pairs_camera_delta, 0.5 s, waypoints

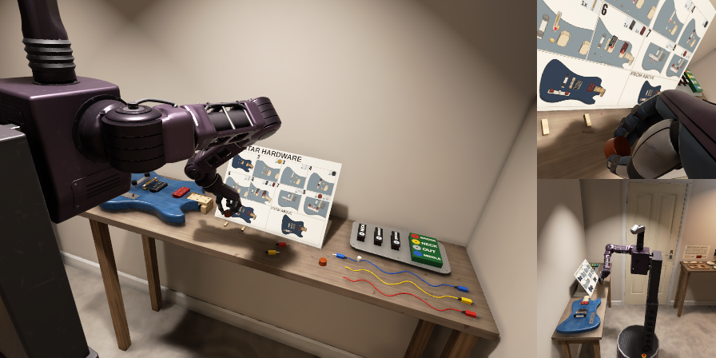R -135 107 1000, -8 89 45, 93 -9 34, 17, tips 13 24 104, 20 53 105, 5 53 105, -8 35 47, -18 35 43. Base. Camera 657, 7 -90 -44

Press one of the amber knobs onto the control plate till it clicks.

position x=-3 y=-35 z=+55 rotation rx=-0.2 ry=+0.0 rz=+0.0 grip=-15 thumb thumb_x=+1 thumb_y=+11 thumb_z=-3 index index_x=-2 index_y=-5 index_z=-2 middle middle_x=+1 middle_y=-5 middle_z=-2 ring ring_x=+0 ring_y=+0 ring_z=+0 little little_x=+0 little_y=+0 little_z=+0 | base forward=+0 left=+0 turn_left=+0.0
